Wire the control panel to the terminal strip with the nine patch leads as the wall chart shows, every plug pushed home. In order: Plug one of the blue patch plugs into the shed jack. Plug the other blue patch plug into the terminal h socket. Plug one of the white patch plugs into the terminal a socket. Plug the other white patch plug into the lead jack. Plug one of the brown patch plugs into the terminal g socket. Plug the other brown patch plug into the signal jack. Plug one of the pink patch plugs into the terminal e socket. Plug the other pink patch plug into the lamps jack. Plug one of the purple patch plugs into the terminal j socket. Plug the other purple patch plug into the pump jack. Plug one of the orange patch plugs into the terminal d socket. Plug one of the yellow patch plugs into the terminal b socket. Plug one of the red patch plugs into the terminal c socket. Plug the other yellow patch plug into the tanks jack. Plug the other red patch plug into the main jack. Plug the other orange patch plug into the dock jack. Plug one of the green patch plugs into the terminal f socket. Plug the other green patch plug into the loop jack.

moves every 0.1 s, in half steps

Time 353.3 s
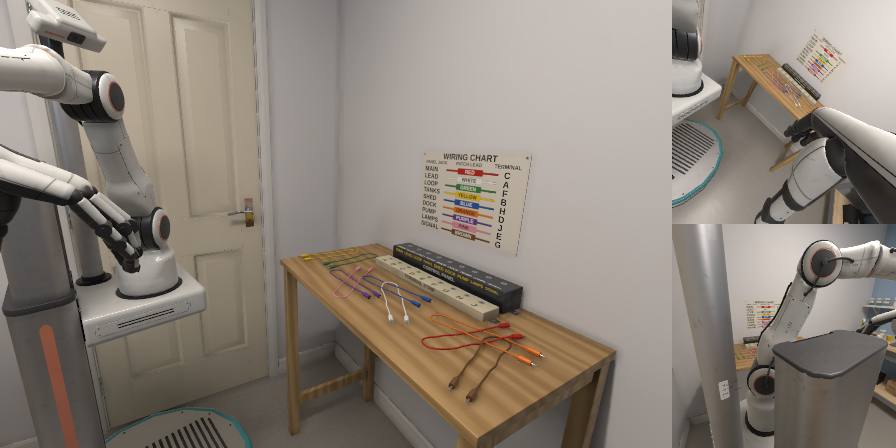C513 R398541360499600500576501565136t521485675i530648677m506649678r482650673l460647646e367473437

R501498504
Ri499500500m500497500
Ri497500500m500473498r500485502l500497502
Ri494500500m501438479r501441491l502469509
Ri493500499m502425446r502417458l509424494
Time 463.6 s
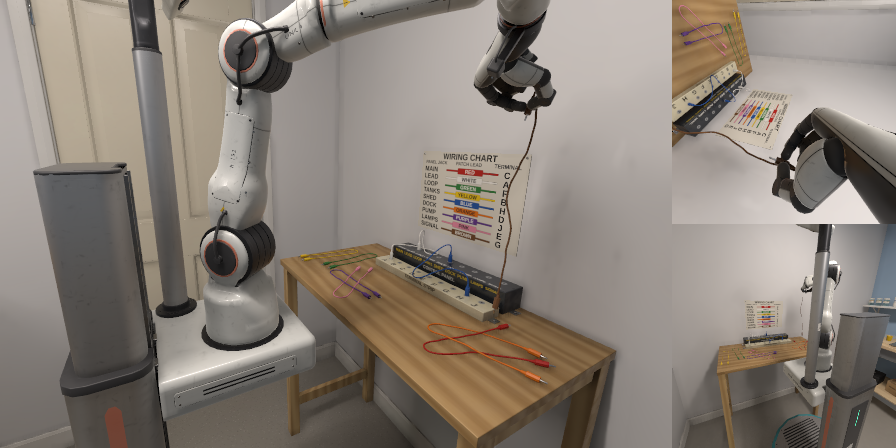C513 R596478420579555527467500595000t524552654i526580656m509564591r485560581l469559574e464461403

hold
hold
hold
hold
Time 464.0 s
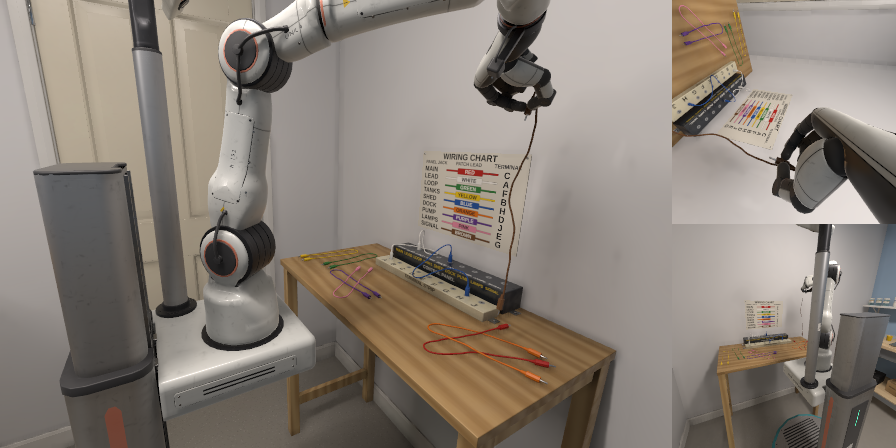C513 R596478420579555527467500595000t524552654i526580656m509564591r485560581l469559574e464461403

hold
hold
hold
hold
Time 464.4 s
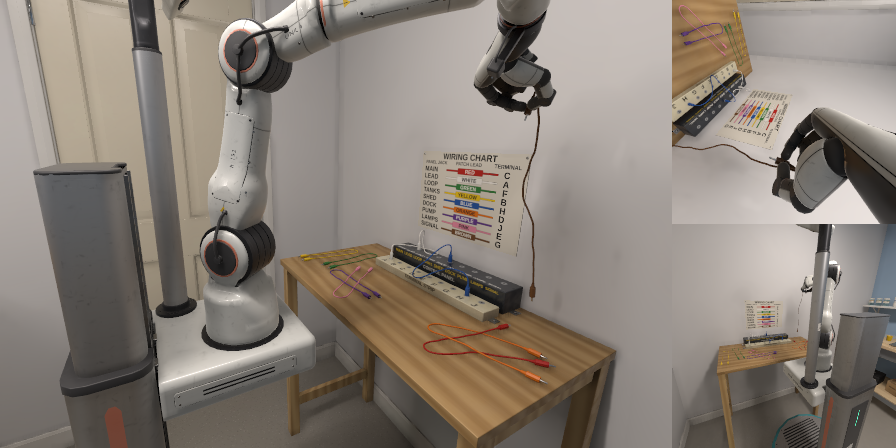C513 R596478420579555527467500595000t524552654i526580656m509564591r485560581l469559574e464461403

hold
hold
hold
hold
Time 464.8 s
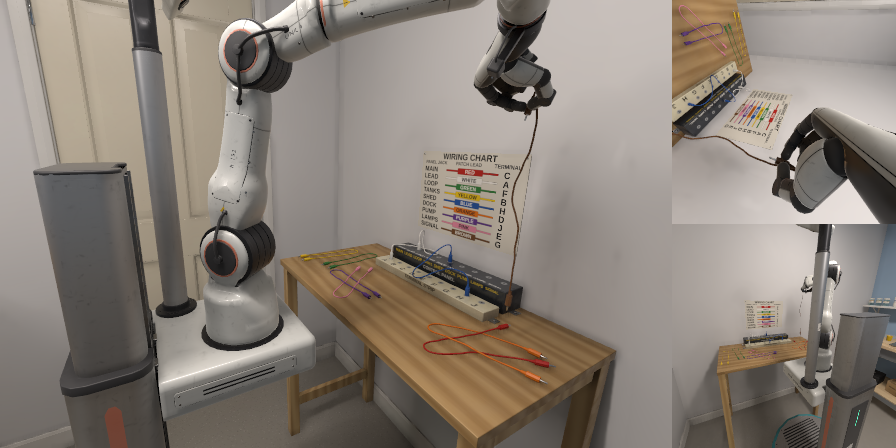C513 R596478420579555527467500595000t524552654i526580656m509564591r485560581l469559574e464461403

hold
hold
hold
hold
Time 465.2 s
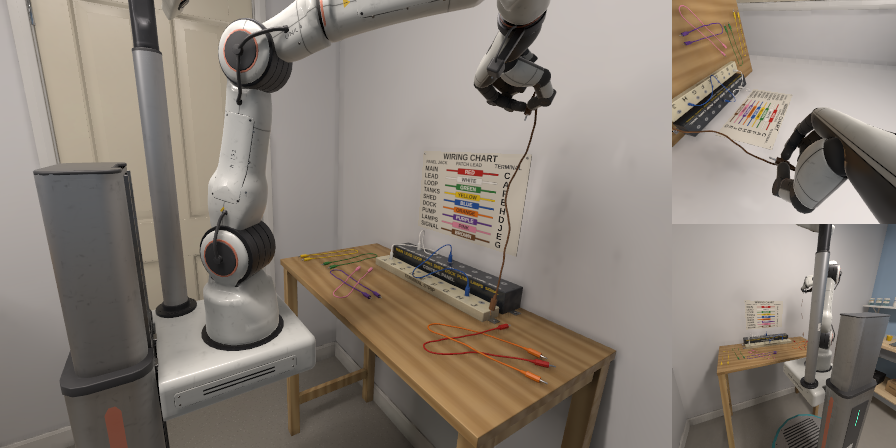C513 R596478420579555527467500595000t524552654i526580656m509564591r485560581l469559574e464461403

hold
hold
hold
hold
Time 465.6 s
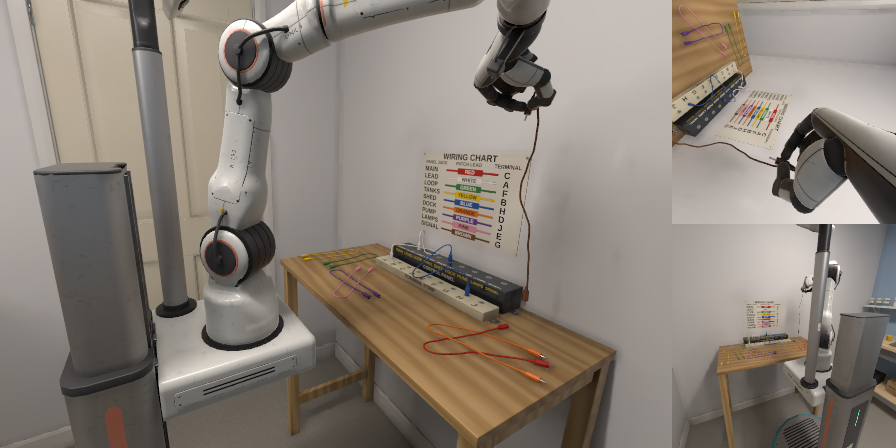C513 R596478420579555527467500595000t524552654i526580656m509564591r485560581l469559574e464461403

hold
hold
hold
hold
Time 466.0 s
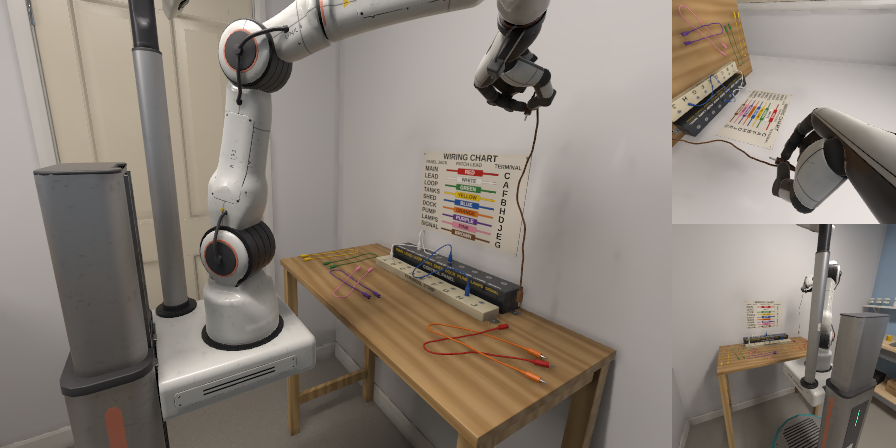C513 R596478420579555527467500595000t524552654i526580656m509564591r485560581l469559574e464461403

hold
hold
hold
hold
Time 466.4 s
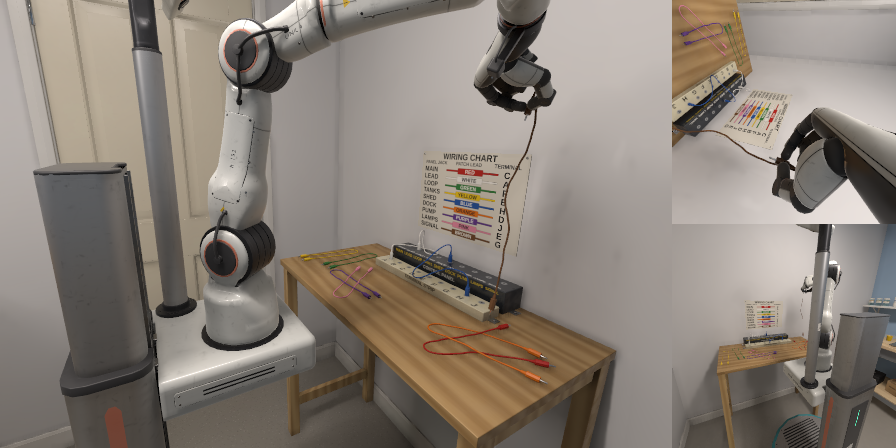C513 R596478420579555527467500595000t524552654i526580656m509564591r485560581l469559574e464461403

hold
hold
hold
hold
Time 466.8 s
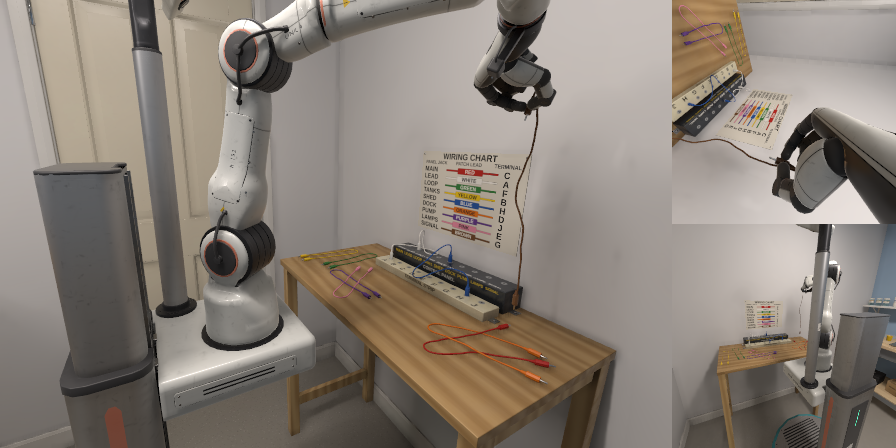C513 R596478420579555527467500595000t524552654i526580656m509564591r485560581l469559574e464461403

hold
hold
hold
hold
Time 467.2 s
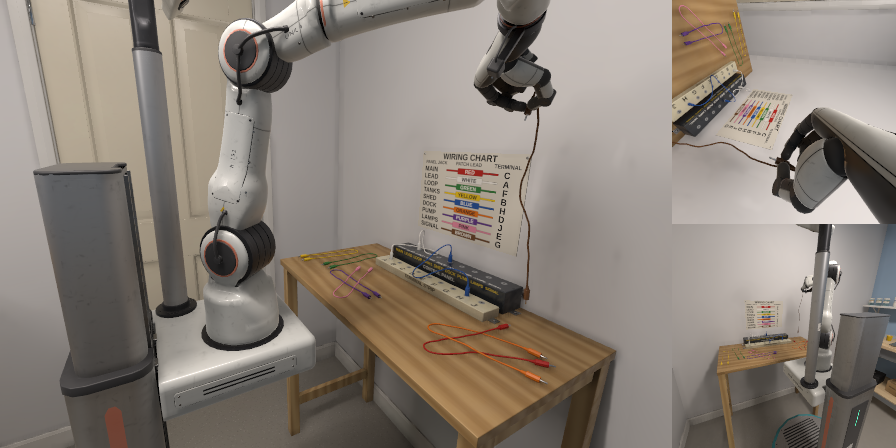C513 R596478420579555527467500595000t524552654i526580656m509564591r485560581l469559574e464461403

hold
hold
hold
R495498501
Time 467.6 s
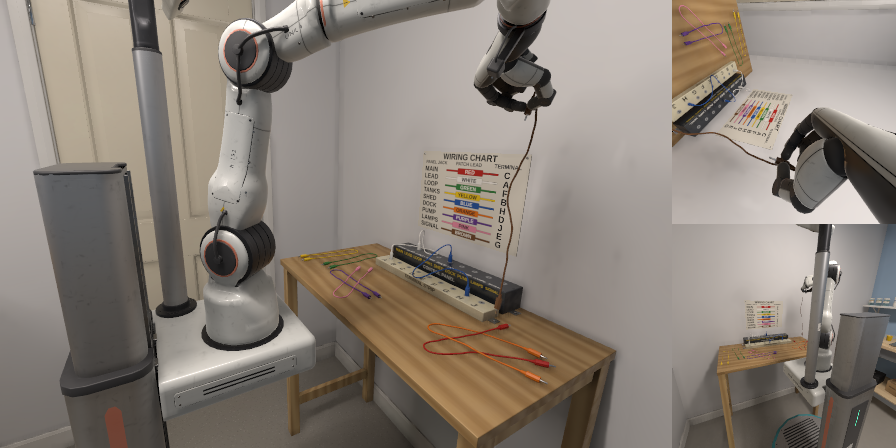C513 R596478420579555527467500595000t524552654i526580656m509564591r485560581l469559574e464461403

R479498511500498500500
R461496526500496500500
R442492538500490500500
R430490547500484500500t501504498
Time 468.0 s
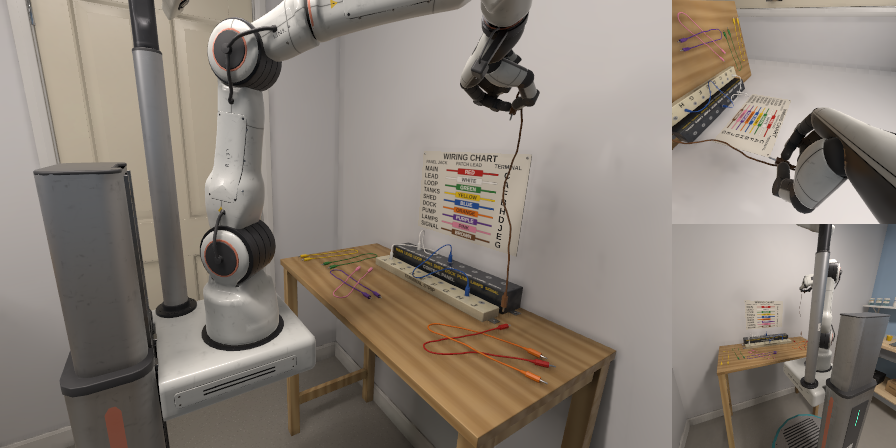C513 R589477425578554530464500593000t524552654i526580656m509564591r485560581l469559574e457460405

R418494556500474500500i500496498m500500499l500500499
R409500562500464500500t501505498i501495498r500501499
R404510563500458500500t501506497i501494497r500501498l500501499
R406522560501458503500t501507497i501493497m500500499
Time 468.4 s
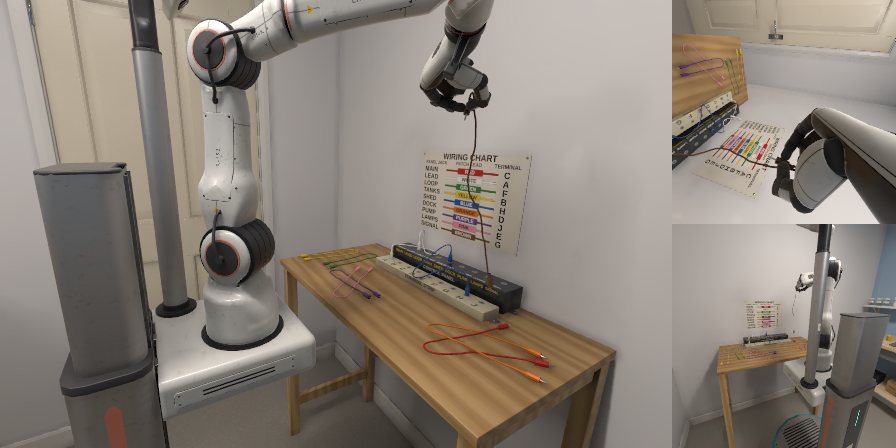C513 R569477439570553547444501583000t524552654i526579657m509564590r486561580l469559573e448459408

R407534561501460503500t501508496i501493496
R412542561501466503500
R416554559501474503500
R423568554500484504500
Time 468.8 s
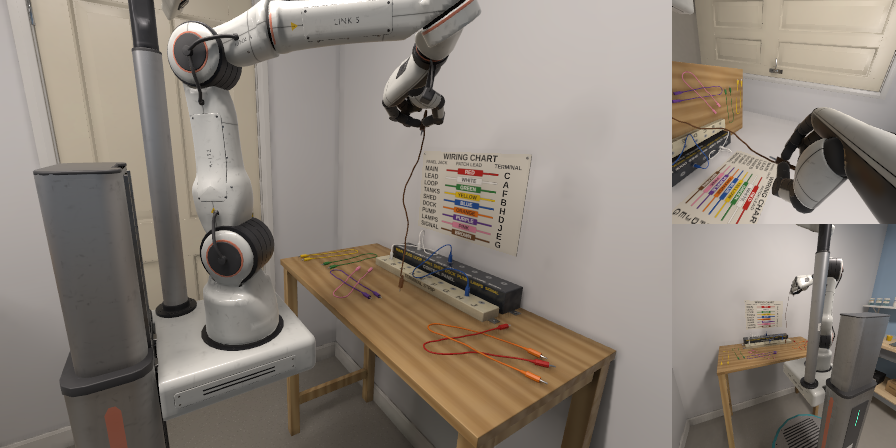C513 R549487453558553562426501568000t524552654i526579657m509564589r486561580l468559573e438460409

R440584546
R458598538
R484610527
R505616519
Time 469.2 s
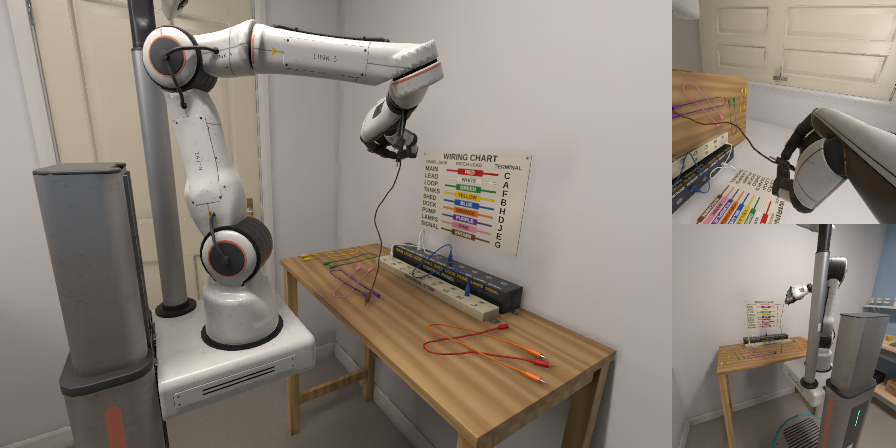C513 R540507462555554563425501566000t524552654i526579656m509564589r486561580l468559573e429462409

R521614515
R533612515
R541610518500504500500
R549608520500512500500
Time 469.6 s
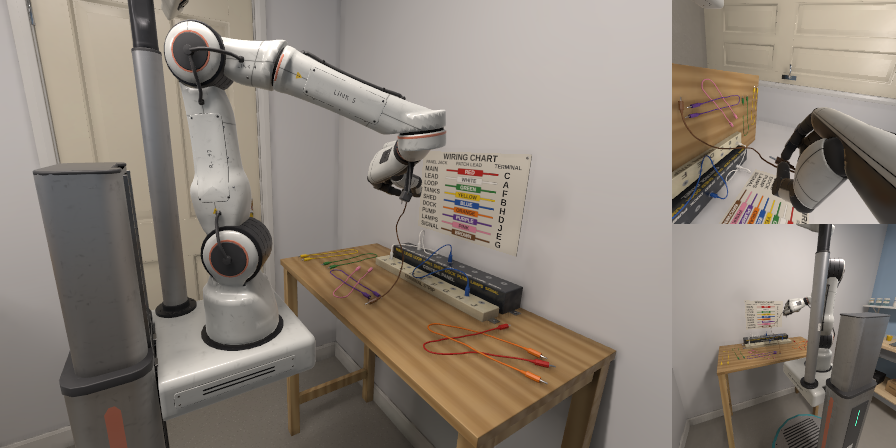C513 R547532466555554564424500566000t524552654i526579656m509564589r486561580l468559573e441460408

R554602523499518502500
R557600525497526501500
R561596527498532499500
R562594528498536499500
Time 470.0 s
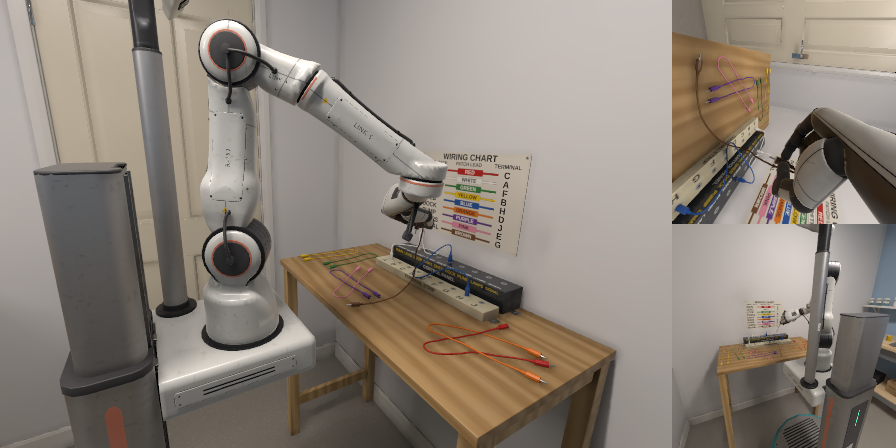C513 R560553471565554554436500577000t524552654i526579656m509564589r486561580l468559573e455460408

R563594526500536500500
R563596526500536500500
R562598525498532499500
R557596525498526499500
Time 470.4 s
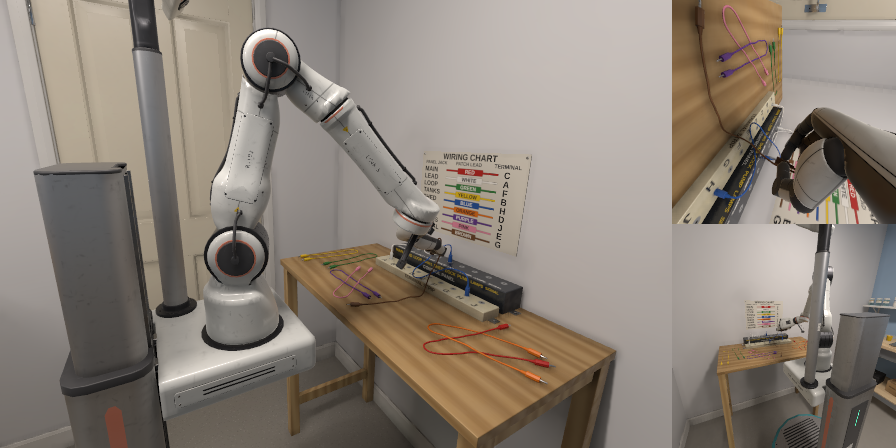C513 R574574477576555536457500590000t524552654i526579656m509564589r486561580l468559573e471462411

R553600525500520500500
R551598524501512498500
R555572526499506497500
R555542529
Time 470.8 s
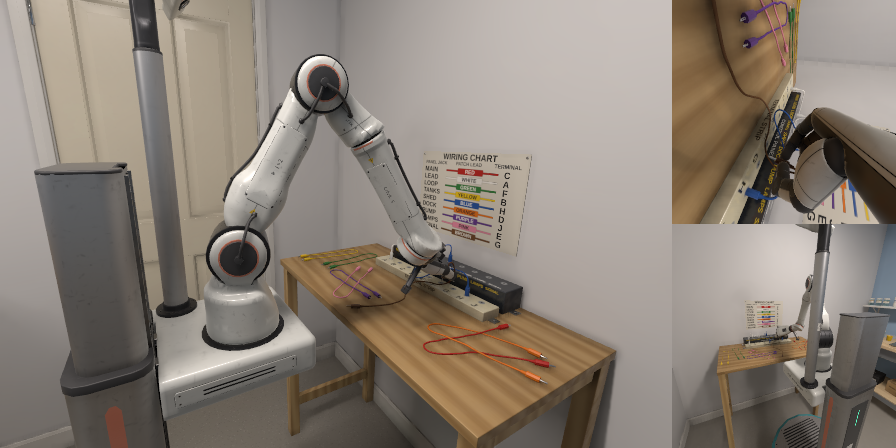C513 R587593482579555528466500594000t525552654i526579656m509564589r486561580l468559573e491471418

R547516526
R536504517
R518498509
Rt500506497i501494497
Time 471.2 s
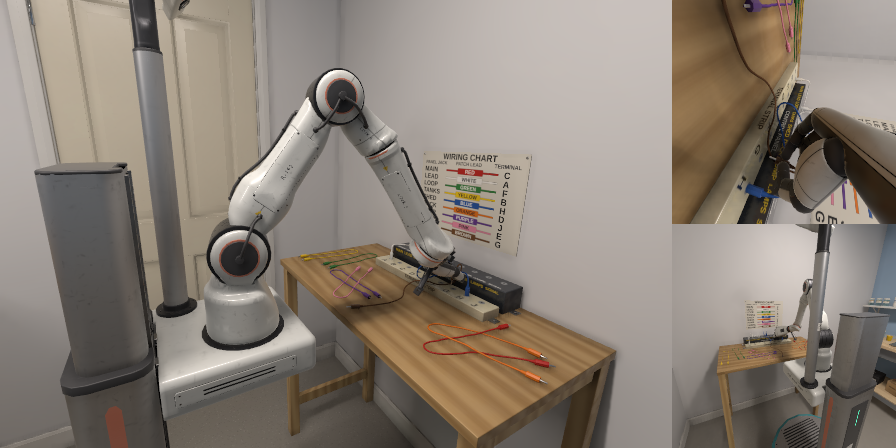C513 R595596487579555528467501594000t525553654i526579656m509564589r486561580l468559573e497474421

Rt500505498
Rt500503499i501497499
hold
Rm500500501r500499501l501499501
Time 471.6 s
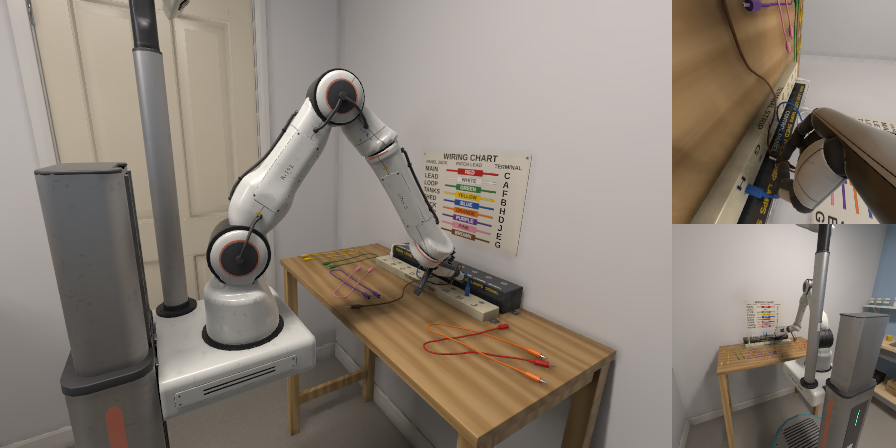C513 R595596487579554528467500594000t524552654i526579657m509564589r486561580l468559573e497475421

R501498498i500497498
hold
R499496497
hold
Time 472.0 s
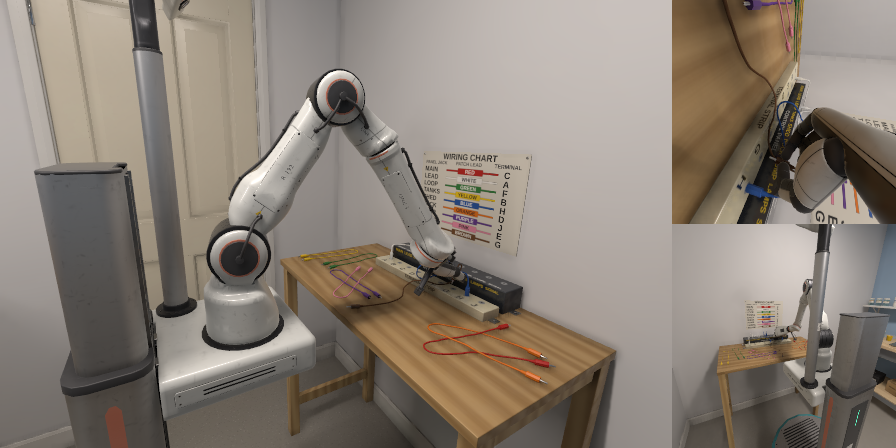C513 R595595487579554528467500594000t524552654i526579656m509564590r486560581l469558573e497475421

hold
hold
R500508500505500487500
R502516501510500476500
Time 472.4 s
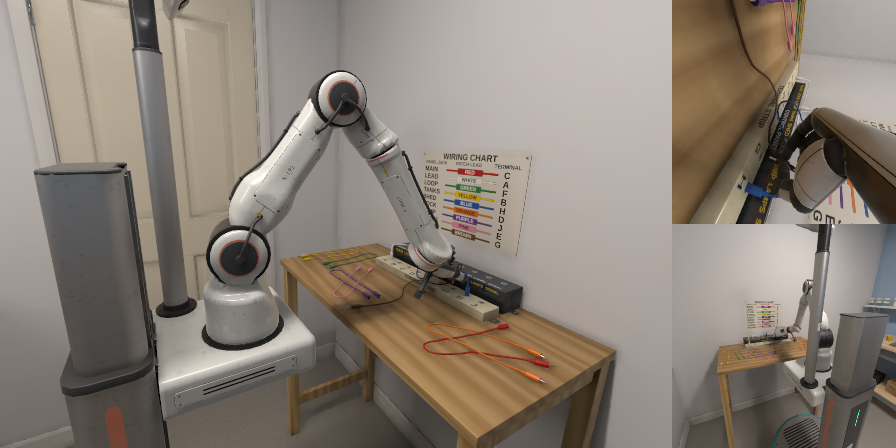C513 R595596487582549529467500594000t524552654i526579656m509564590r486560581l469558573e498475421

R501520498507500481500i501496498m500499501
R501516498t500504498
R499512497m500500499r500501499l500501499
R498510499501500498500t499503499m500501500l501500500
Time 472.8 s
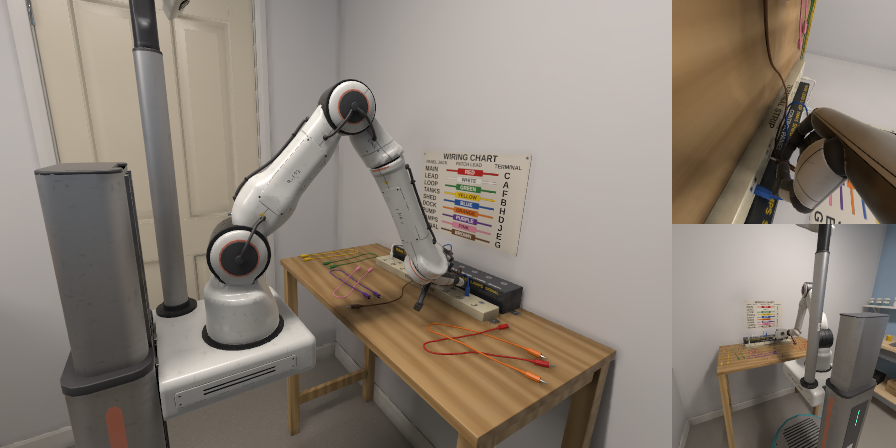C513 R596600487585543530466500594000t524552654i526579656m509563590r486561580l469559573e503479422

R498506499
R498506499m500500501r500500501
Rt500503499
hold
Rt502504498m500500499r499500499
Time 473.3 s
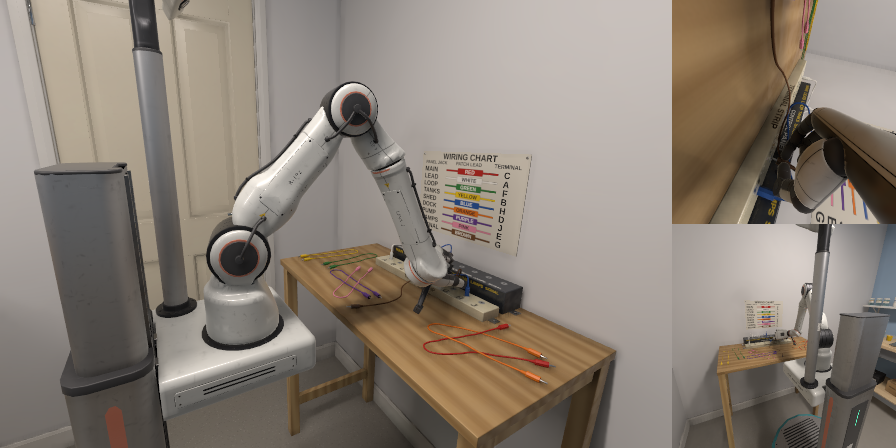C513 R596600487585543530467500594000t523552654i526579656m509564591r486561581l469558573e504480423

Rt502505498i501495498l500501499
Rt502507497i501493497
R493502496501500503500t502511495i502489494
R490504494504500505500t502513494i502488493
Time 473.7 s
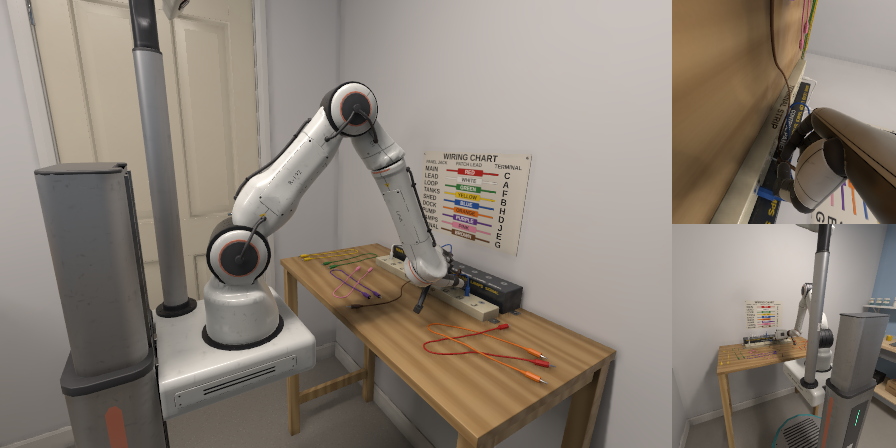C513 R596601487585543531467499594000t523553654i526579657m509564590r485561580l469559573e504480423

R491508495503500507500i503487493m500500499
R496510495502500508500t503513494r500501499
R499510497499500509500i502487493
R499508497499500506500
